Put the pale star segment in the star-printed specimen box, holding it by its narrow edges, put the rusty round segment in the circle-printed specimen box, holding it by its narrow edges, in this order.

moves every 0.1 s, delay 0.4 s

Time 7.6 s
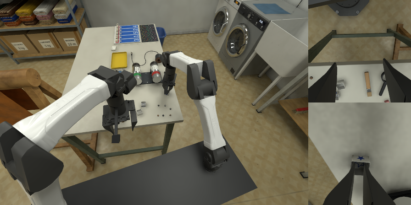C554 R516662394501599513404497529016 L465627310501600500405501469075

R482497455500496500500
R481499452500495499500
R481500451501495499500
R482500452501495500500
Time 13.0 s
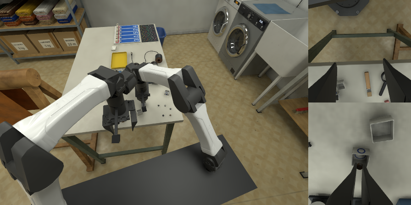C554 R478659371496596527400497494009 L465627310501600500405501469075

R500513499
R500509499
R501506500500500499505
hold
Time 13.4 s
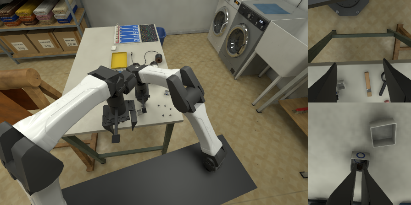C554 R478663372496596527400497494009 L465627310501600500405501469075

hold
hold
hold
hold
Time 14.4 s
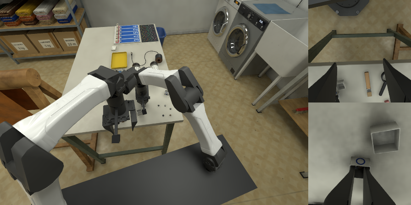C554 R478666372496596527400497495014 L465627310501600500405501469075

R532464495
R534469494500500500510
R530477494
R522485495
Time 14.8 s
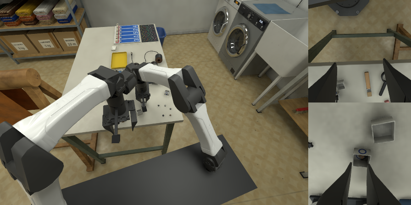C554 R479657371496596527400498495025 L465627310501600500405501469075

R513492496
R506496498
hold
hold
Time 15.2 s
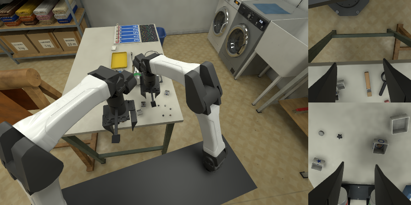C554 R495646371496596527400497496050 L469628311501600500404501470075

hold
hold
hold
hold
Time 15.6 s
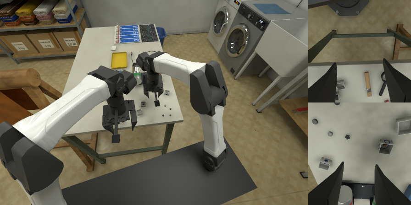C554 R494644369496596527400498494050 L465627310501600500405501469075

hold
hold
hold
hold
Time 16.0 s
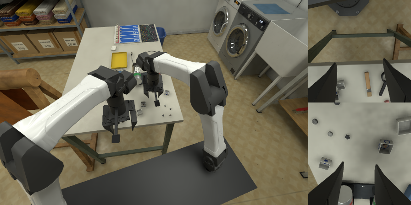C554 R494644369496596527400498494050 L465627310501600500405501469075

hold
hold
hold
hold
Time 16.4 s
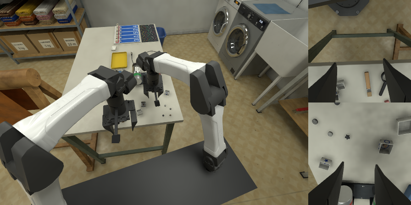C554 R494644369496596527400498494050 L465627310501600500405501469075

done
